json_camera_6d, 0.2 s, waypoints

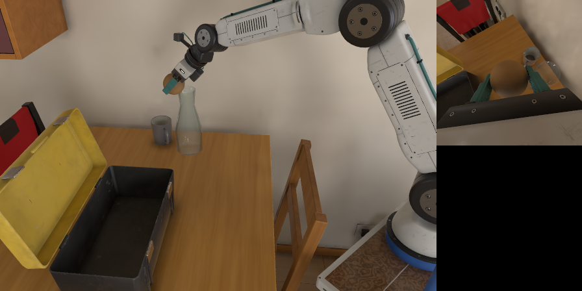R -147 -196 1174, -59 49 64, 39 -53 76, 68. Camera 1571, 0 -83 -55
{"arm": {"position": [-0.147, -0.196, 1.174], "rotation": [-0.709, -0.695, -0.122, 0.387, -0.527, 0.757], "gripper": 0.068}}

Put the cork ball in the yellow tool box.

{"arm": {"position": [-0.165, -0.160, 1.138], "rotation": [-0.749, -0.647, -0.138, 0.321, -0.538, 0.780], "gripper": 0.059}}
